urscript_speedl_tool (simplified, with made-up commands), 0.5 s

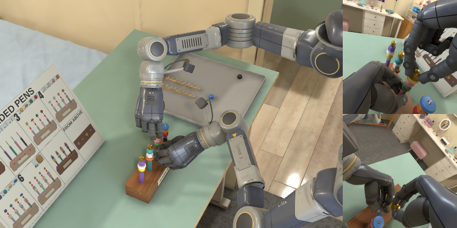R -43 954 905, 0 100 0, -5 0 -100, 7, tips 15 36 125, 24 58 126, 7 58 125, -10 40 66, -21 39 60. L -39 1026 899, -69 58 44, 54 0 84, 6, tips 15 -37 124, 21 -58 125, 4 -58 126, -12 -53 122, -27 -54 109. Base. Camera 1111, 0 70 72, 100 0 0

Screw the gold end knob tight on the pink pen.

right: speedl(in_tool([0.003, -0.002, 0.001, 0.00, 0.02, 1.65]), a=5)
right: rq_move(255)
right: set_thumb([0.002, 0.006, -0.002])
right: set_index([0.000, 0.000, 0.000])
right: set_middle([-0.001, -0.004, -0.001])
right: set_ring([0.000, 0.000, -0.005])
right: set_little([0.000, 0.000, -0.005])
left: speedl(in_tool([0.000, 0.001, -0.001, 0.00, 0.00, 0.00]), a=5)
left: rq_move(255)
left: set_thumb([0.000, 0.000, 0.000])
left: set_index([0.000, 0.000, 0.000])
left: set_middle([0.000, 0.000, 0.000])
left: set_ring([0.000, 0.000, 0.000])
left: set_little([0.000, 0.000, 0.000])
set_base([0.000, 0.000, 0.000])
